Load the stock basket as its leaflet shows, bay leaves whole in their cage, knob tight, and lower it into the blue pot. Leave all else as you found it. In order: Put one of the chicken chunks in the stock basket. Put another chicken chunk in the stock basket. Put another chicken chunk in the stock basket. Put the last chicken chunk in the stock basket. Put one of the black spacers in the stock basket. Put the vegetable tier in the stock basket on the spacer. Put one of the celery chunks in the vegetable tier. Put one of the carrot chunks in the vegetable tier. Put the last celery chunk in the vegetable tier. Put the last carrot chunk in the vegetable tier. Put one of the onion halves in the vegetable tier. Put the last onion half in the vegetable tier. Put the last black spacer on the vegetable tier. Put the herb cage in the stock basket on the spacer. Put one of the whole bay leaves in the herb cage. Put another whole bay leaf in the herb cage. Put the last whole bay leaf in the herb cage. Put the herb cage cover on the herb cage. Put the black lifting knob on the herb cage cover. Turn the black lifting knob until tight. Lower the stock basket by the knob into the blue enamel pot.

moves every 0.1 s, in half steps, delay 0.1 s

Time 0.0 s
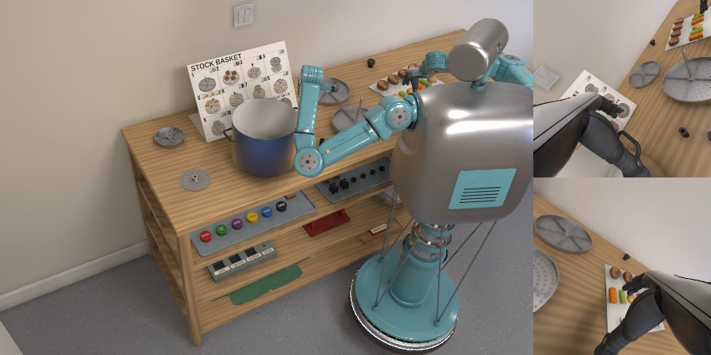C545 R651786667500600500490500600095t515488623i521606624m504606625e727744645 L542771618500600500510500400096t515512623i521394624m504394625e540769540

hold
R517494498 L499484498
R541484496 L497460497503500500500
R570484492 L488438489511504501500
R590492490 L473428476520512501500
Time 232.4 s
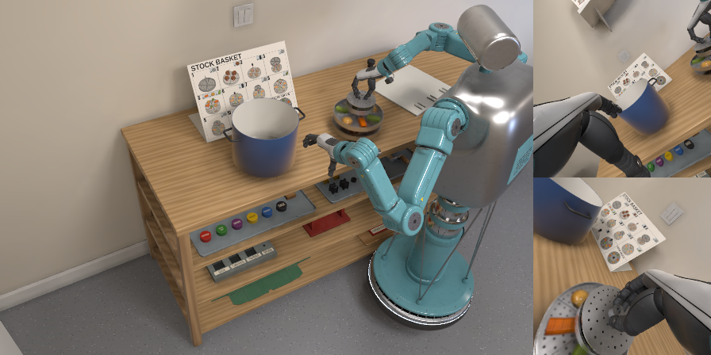C545 R600782651500600500413500550015t515530624i524561625m507560625e673739691 L547758533480594528555534424096t515512623i521394624m504394625e607778492

hold
Rt501506498i499497499
R500502500t500506499m500498499
R500510500t500505499
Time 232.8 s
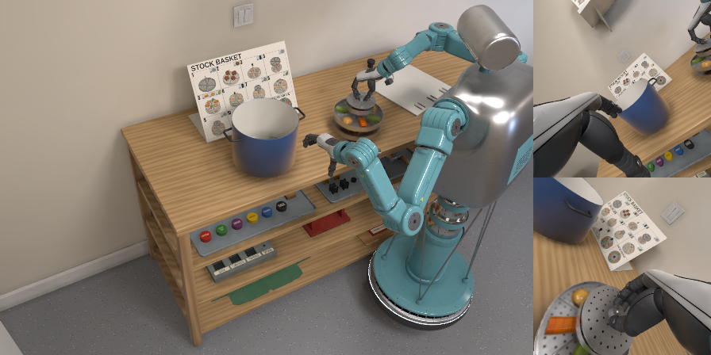C545 R600783651500600500413500550016t515530624i523561625m507560625e673739691 L547758533480594528555534424096t515512623i521394624m504394625e607778492

R500518500i500497499
R500514500
R500506500
hold
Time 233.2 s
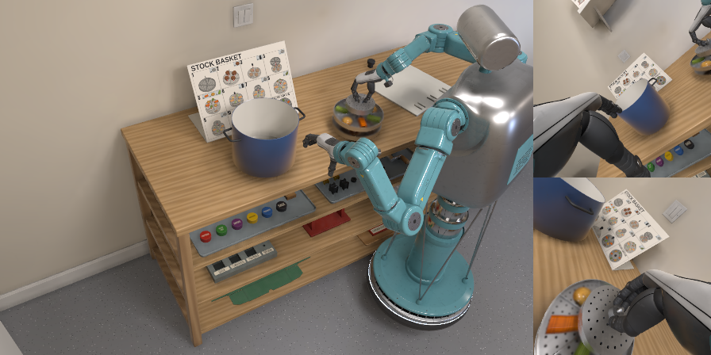C545 R600785651500600500413500550016t515529624i524561625m507560625e673740691 L547758534480594528555534424096t515512623i521394624m504394625e607778492

hold
Rt501504499
Rt500501500i500499500m500499500
Rt500499500i500501500m500501500
Rt500499500i500502500m500502500
Rt500498500i500502500m500502500
Rt500497500i500503500m500503500
Rt500495500i500506500m500507500
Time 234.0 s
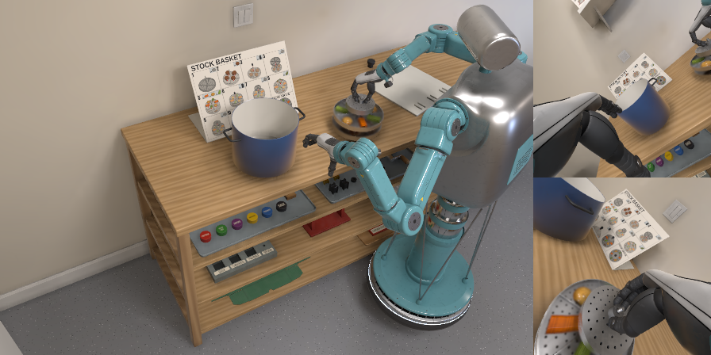C545 R600785651500600500413500550020t515528624i524563625m507562625e673740691 L547758533480594528555534424096t515512623i521394624m504394625e607778492

Rt500495500i500507500m500508500
hold
Rt501499500
hold
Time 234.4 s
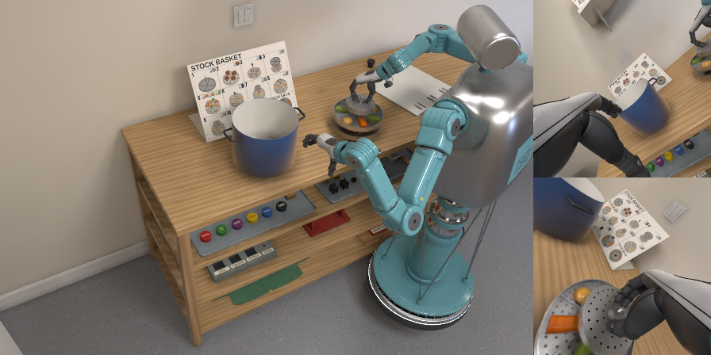C545 R600785651500600500413500550032t514522624i524570625m507570625e673740691 L547758533480594528555534424096t515512623i521394624m504394625e607778492

hold
hold
R500472500t500495500i500505500m500505500
R501444504t500489500i500511500m500511500
R507434526500504503500t500488500i500512500m500512500
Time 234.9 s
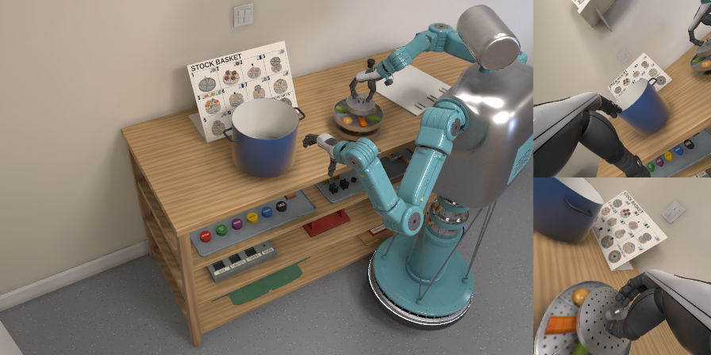C545 R600781652500600500413500550039t515520624i524574625m507574625e673739691 L547758534480594528555534424096t515512623i521394624m504394625e607778492

R515444553500508500500t500492500
R524472585500512500500e552482535
R530504607500514500500e570498540
R534520614500514500500e576510537
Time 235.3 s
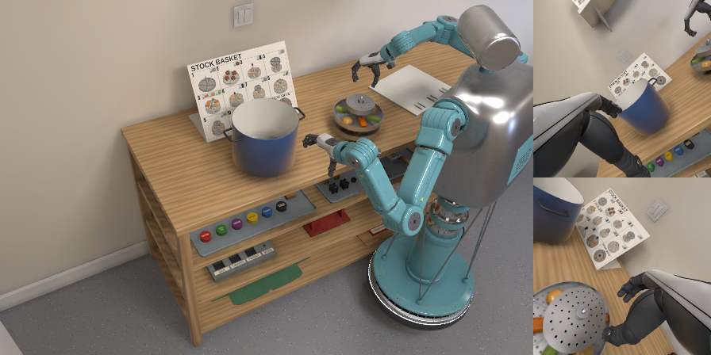C545 R603773665499600500417499556058t515510625i524584625m507584625e679734696 L546758533480594528555534424096t515512623i521394624m504394625e607778492

R532524615500514500500e573512532
R532526615500516500500
R532526615500516500500
R532524615500516500500
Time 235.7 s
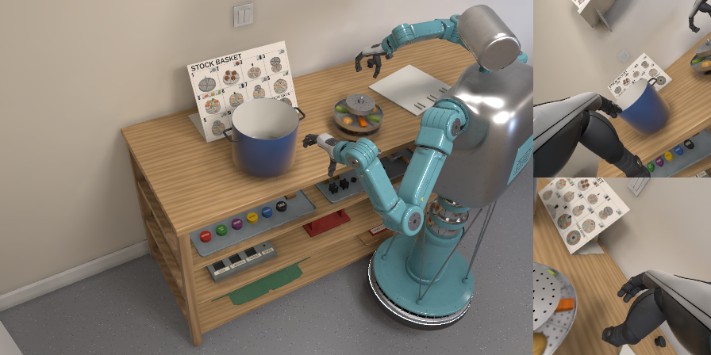C545 R610778690499600500424500565059t515510625i524584625m507584625e695736703 L546758533480594528555534424096t515512623i521394624m504394625e607778492

R534526614502516499500
R532526613502516499500e545502509
R531526614500514500500
R532524615500514500500
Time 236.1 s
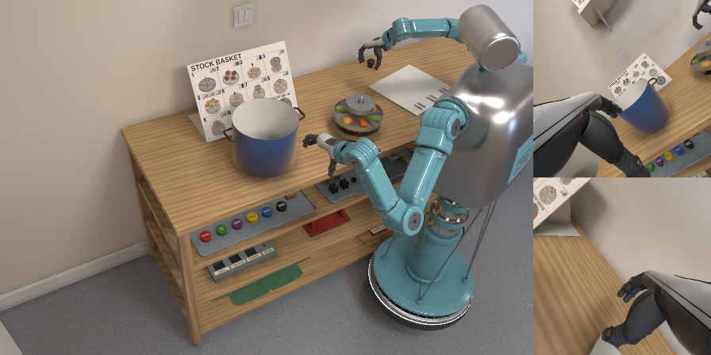C545 R617783715500600500431500573059t515510625i524584625m507584625e706738706 L547758533480594528555534424096t515512623i521394624m504394625e607778492

R534526614500516500500
R534524614501516502500
R532526615503516500500
R531528614503516500500
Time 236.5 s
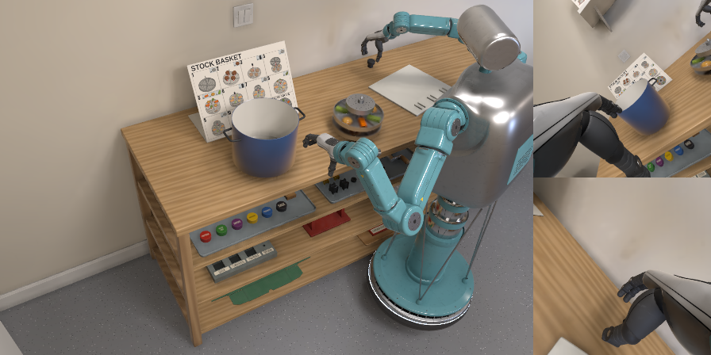C545 R624789740500600499440501580059t515510625i524584625m507584625e711740706 L547758533480594528555534424096t515512623i521394624m504394625e607778492

R530530610500514500500e479504497
R528540598500512500500
R522548582503512500500
R513556548
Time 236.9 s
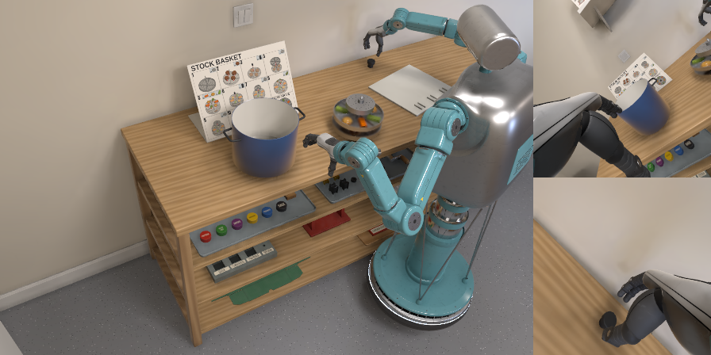C545 R631797762500600499449501586059t515510625i524584625m507584625e707742705 L547758533480594528555534424096t515512623i521394624m504394625e607778492

R502552514
R497532500501500502500
R499510498
hold
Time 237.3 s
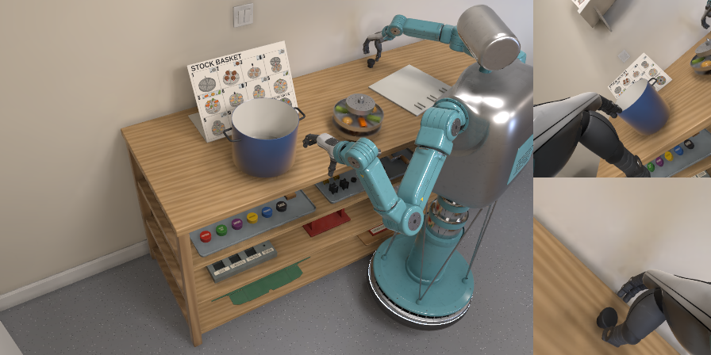C545 R631805766500600500450500587059t515510625i524584625m507584625e703747704 L547758533480594528555534424096t515512623i521394624m504394625e607778492

R499500498
hold
hold
R499500498
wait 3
R501512502t500506500i500494500m500494500
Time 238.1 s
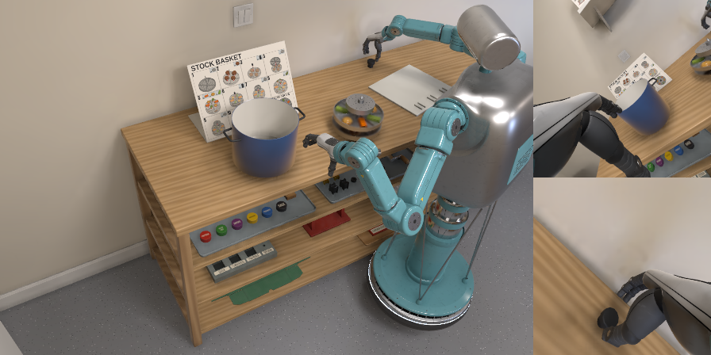C545 R631805766500600500450500587059t515510625i524584625m507584625e703747704 L547758533480594528555534424096t515512623i521394624m504394625e607778492

R504524502t500512500i500489500m500489500
R504530502t500512500i500488500m500488500
R503528500t500511500i500489500m500489500
R502522499t500503500i499498500m500498500
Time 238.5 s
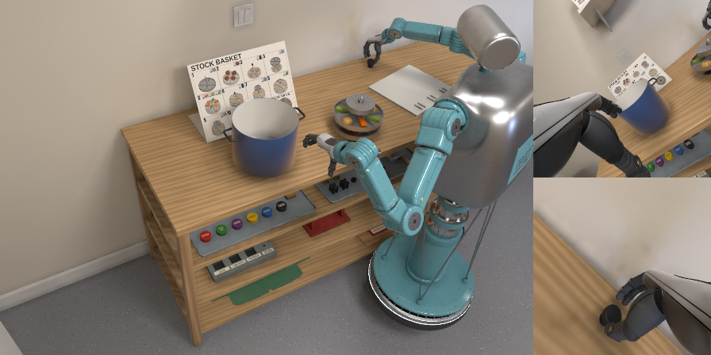C545 R632809766500600500450500587039t515519625i524574625m507574625e703749703 L547758533480594528555534424096t515512623i521394624m504394625e607778492

R501514502t501512497i499494499m500494498
Rt502522493i499490497m499490496
R500504500t502526491i499487496m499487495
Rt502523493m499488496
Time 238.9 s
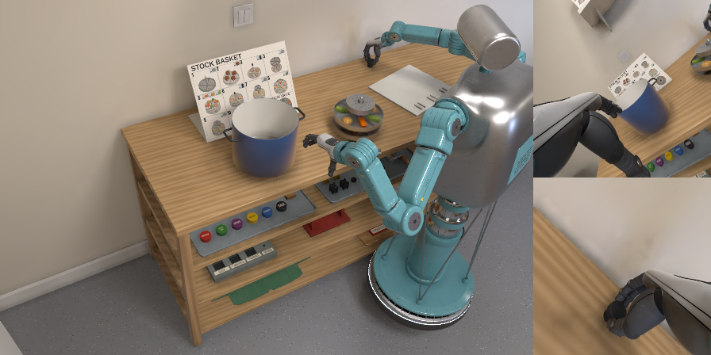C545 R632812766500600500450500587029t516525624i524569625m506570625e702750703 L547758533480594528555534424096t515512623i521394624m504394625e607778492

Rt502523493i498487497m500487496
Rt502522493i498488497m500488496
Rt502521494m500489497
Rt501519495i499490498m500490497
Rt501518495
R502498499t501516496i499491498m500491498
R502472499t501515496i499492498m500492498
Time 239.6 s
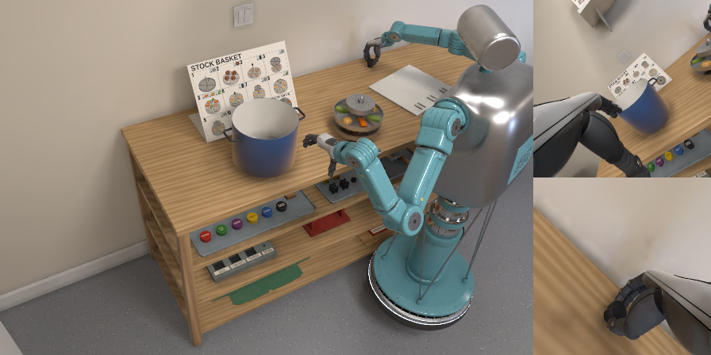C545 R632812766500600500450500587028t515525624i524569625m506569625e702750703 L547758533480594528555534424096t515512623i521394624m504394625e607778492

R498444494500496500500t501514496
R488428462500476500500t501513497i499493499m499493498e536464514
R478432426500456500500e550466515
R472444402500442500500i499493498
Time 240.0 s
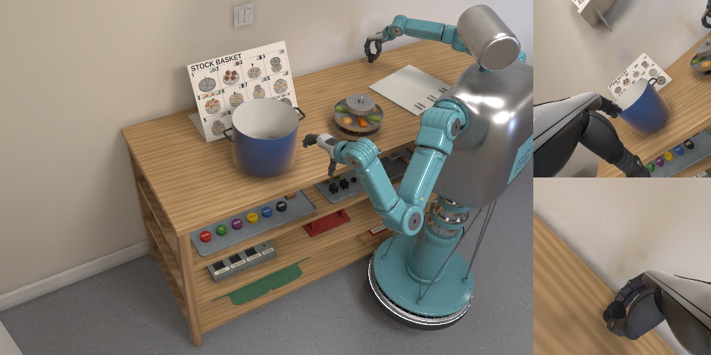C545 R631803763500600500444500583029t515525624i524569625m507569625e706746705 L546758533480594528555534424096t515512623i521394624m504394625e607778492

R470456393499436498500
R467460390499434498500
R467462390497434500500
R467462390497434500500t501514497
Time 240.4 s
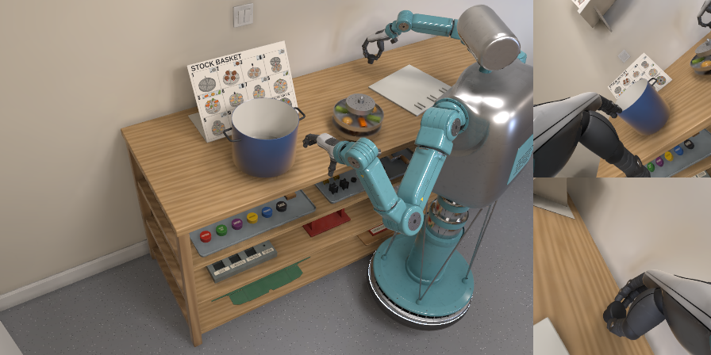C545 R625792741500600501414500551029t515524624i524568625m506569625e715742706 L547758533480594528555534424096t515512623i521394624m504394625e607778492

R467462390498434501500
R466462389498434501500e479488500
R466462389499434498500
R466462389499434498500
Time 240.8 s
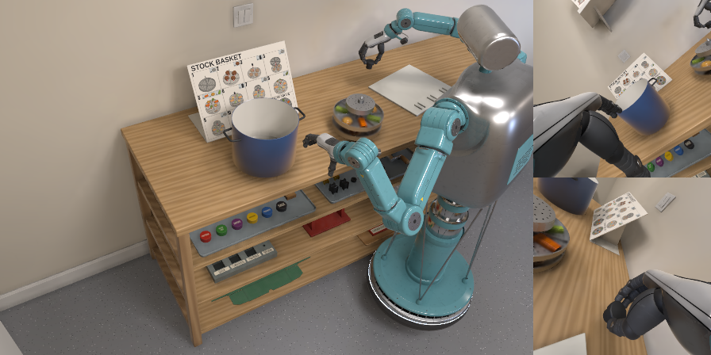C545 R618784718500600501400500505029t515524624i524568625m506569625e713740706 L547758533480594528555534424096t515512623i521394624m504394625e607778492

R466462389497436500500
R467464390497436500500
R467464390500434500500
R467464390500434500500e426486480
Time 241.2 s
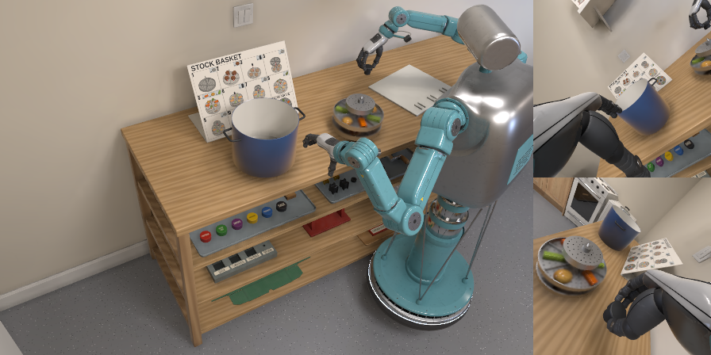C545 R612776694500600500409500458029t515524624i524568625m506569625e702739705 L547758534480594528555534424096t515512623i521394624m504394625e607778492

R467462390500436500500e421482474
R469464392499436498500e413482465
R467468393499436498500e409484454
R468476397497440500500e411490448
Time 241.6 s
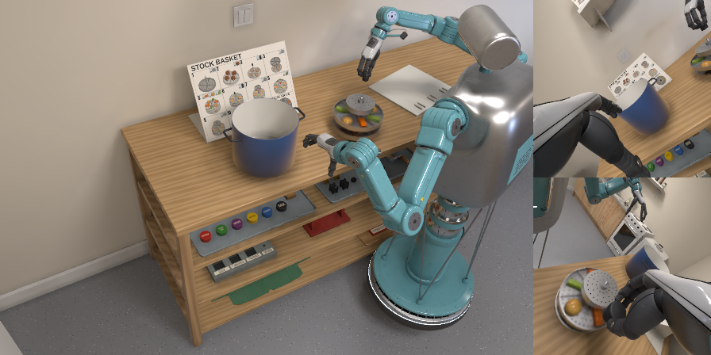C545 R605768670500600501439501420029t515524624i524568625m506569625e685736699 L547758533480594528555534424096t515512623i521394624m504394625e607778492

R473490406498446501500e425492448
R484520442500466500500
R494542478
R500536497500498500500
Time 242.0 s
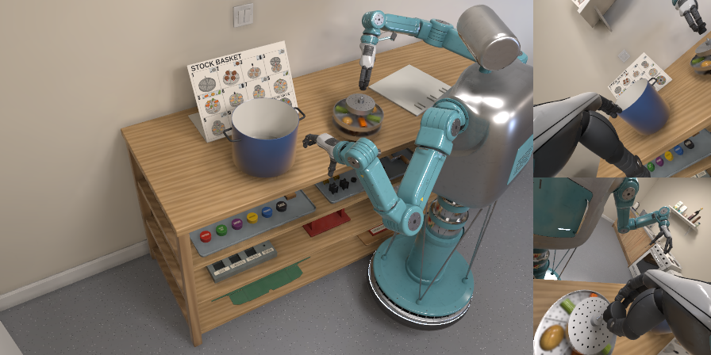C545 R599767652500600500473500404029t515524624i524568625m506569625e670735689 L546758533480594528555534424096t515512623i521394624m504394625e607778492

hold
hold
hold
R500504500
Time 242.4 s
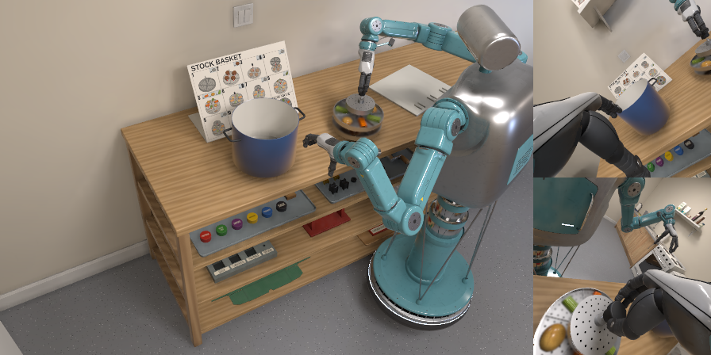C545 R600771651500600500474500403029t515524624i524568625m506569625e670737689 L547758533480594528555534424096t515512623i521394624m504394625e607778492

R502508499
R502510499
R500508500
R500510500
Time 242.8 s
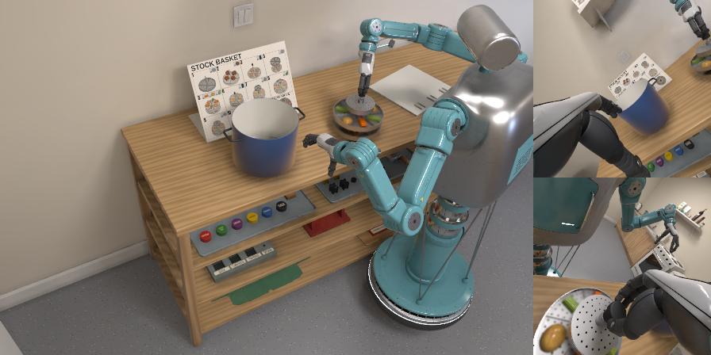C545 R600773651500600500474500403029t515524624i524568625m506569625e670738689 L547758533480594528555534424096t515512623i521394624m504394625e607778492

R500512500
R500514500
R500518500
Rt500515496m501493497
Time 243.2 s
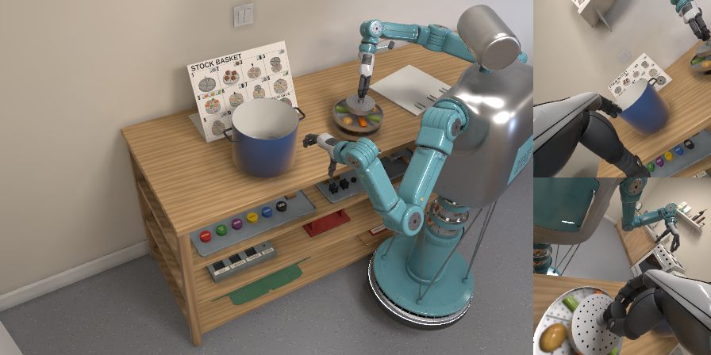C545 R600774651499600500474500403029t515524624i524568625m506569625e670739689 L547758533480594528555534424096t515512623i521394624m504394625e607778492

Rt500516496i498492498m501492497
Rt500517495
R501516502t501520495i499491498m500491497
R501514502t501521495i499490498m499490497
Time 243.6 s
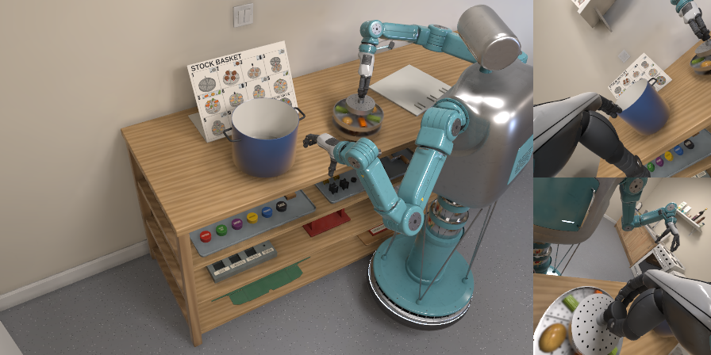C545 R600774651499600500474500403029t515524624i523568625m507569625e670739689 L547758533480594528555534424096t515512623i521394624m504394625e607778492

R500506503t502522494i499489498
R500496503
R500490500t501521494
R500484500t501519495i498490497
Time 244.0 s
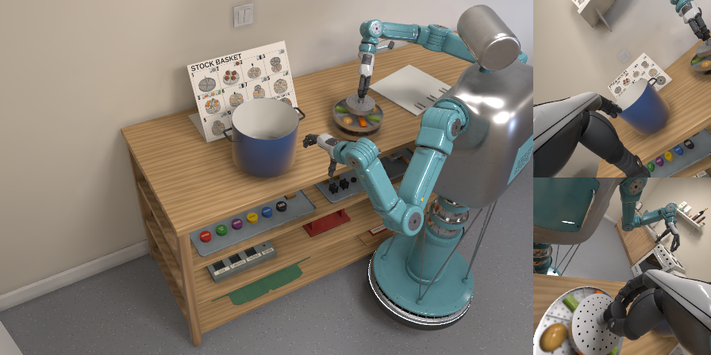C545 R600774651500600500474500403028t515525624i524568625m506569625e670739689 L547758533480594528555534424096t515512623i521394624m504394625e607778492

Rt501518496m500491497
R500494500t502516496i499492497m500492497
Rt502515496i499493498
Rt502515497m500493498
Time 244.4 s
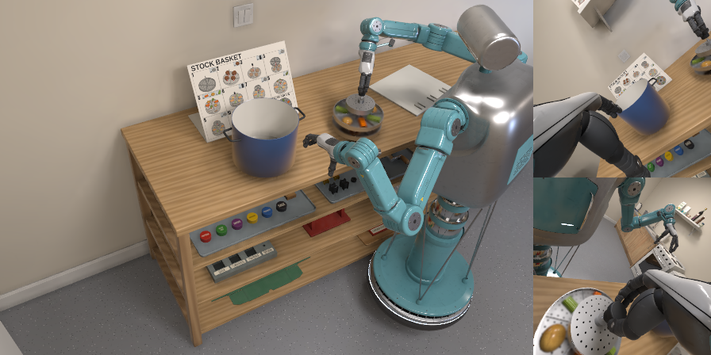C545 R600772651500600500474500403029t514524624i523568625m506569625e670738689 L547758533480594528555534424096t515512623i521394624m504394625e607778492

R500500500498500501500
R501498502494500505500t501516496
R504498505492500509500
R504498505494500508500
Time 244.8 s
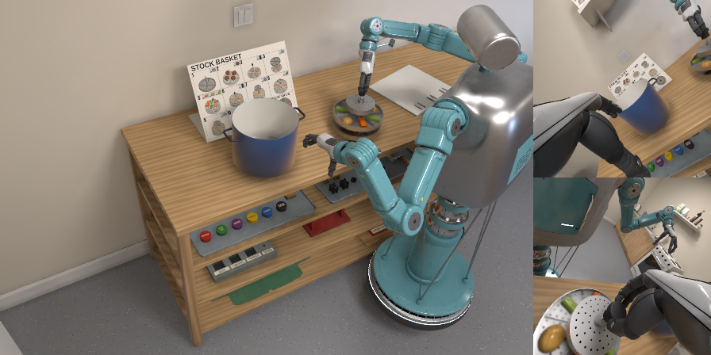C545 R600771651498600498474498403029t515524624i523568625m507569625e671738689 L546758533480594528555534424096t515512623i521394624m504394625e607778492

hold
Rt501515497
hold
R500502500t501514497
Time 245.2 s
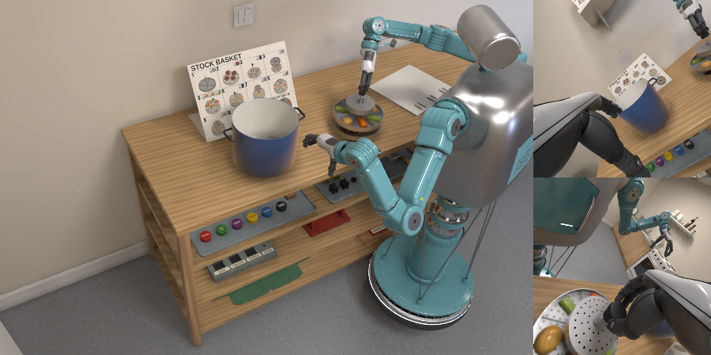C545 R600771651495600495474494404029t515524624i523568625m507569625e673740691 L547758533480594528555534424096t515512623i521394624m504394625e607778492

R502510499i499493499
R502518499t501513497i499494499
R502518499m500494498
R502514499t501512497
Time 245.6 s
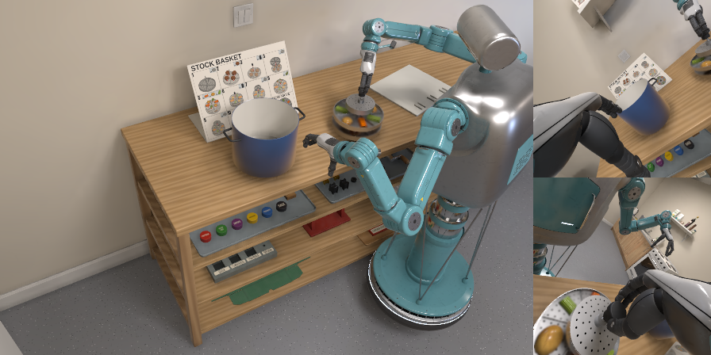C545 R600773651495600495474494404029t515524624i523568625m507569625e673741691 L547758533480594528555534424096t515512623i521394624m504394625e607778492

R501514502
R501520502
Rt502514497i499493498m500493498
Rt502516496i499492498m500492498
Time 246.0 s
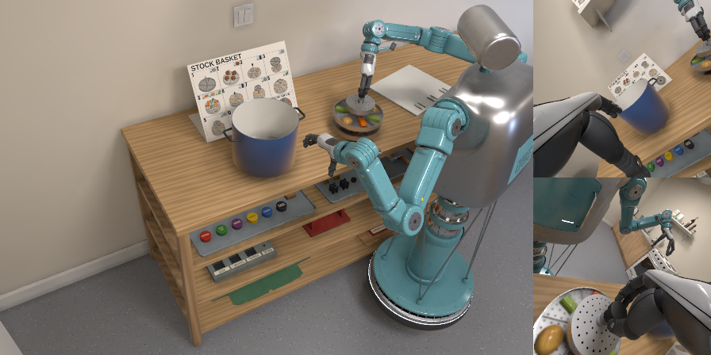C545 R600774651494600495474494404029t514524624i523568625m507569625e673742691 L547758533480594528555534424096t515512623i521394624m504394625e607778492

Rt502519496i499491498m500491498
Rt502520495m500491497
Rt502520495
Rt502518496
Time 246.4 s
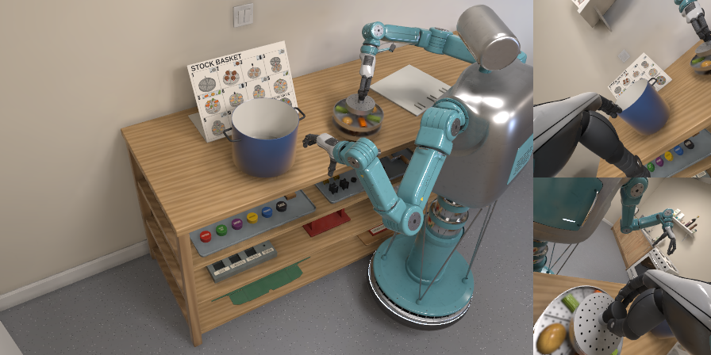C545 R600776652495600495474494404029t515524624i523568625m507569625e673743691 L546758534480594528555534424096t515512623i521394624m504394625e607778492

R499504498502524496500t502517496i499492498m499492497e515492511
R499504498506566489500
R500504500506594489500
R498504501502602493500
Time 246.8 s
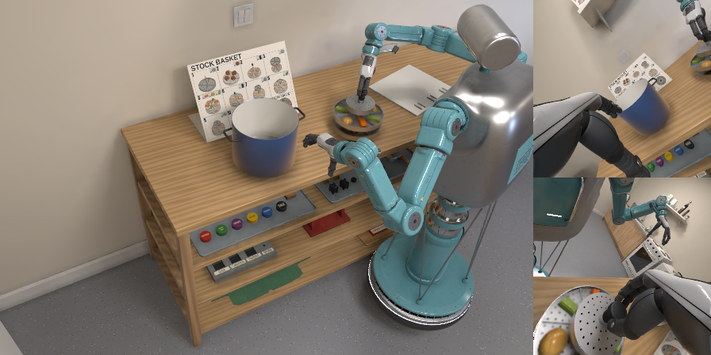C545 R600776651498600499454498411029t514524624i524568625m506569625e677741693 L547757533480594528555534424096t515512623i521394624m504394625e607778492

R501504502500600497500
R503504503500598500500e518496511
R503504503500600500500
R501504502500604500500
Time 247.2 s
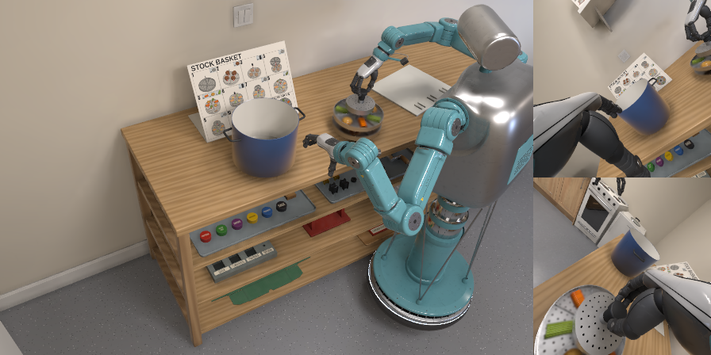C545 R600776651500600500407501465029t515524624i524568625m506569624e683737698 L547758533480594528555534424096t515512623i521394624m504394625e607778492

R501504502500608500500
R501504502500610500500e440488462
R501504502502610499500e430482450
R503504500502610499500e427468441
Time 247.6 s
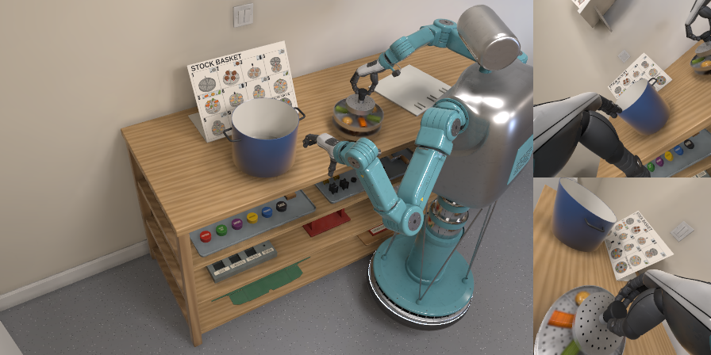C545 R600776651500600499408500540029t515524624i524568625m506569624e675736693 L547758533480594528555534424096t515512623i521394624m504394625e607778492

R503504500502608499500e431442433
R504504502502608499500e435434426
R504504502502610499500e440452422
R504502502502610499500e445480423
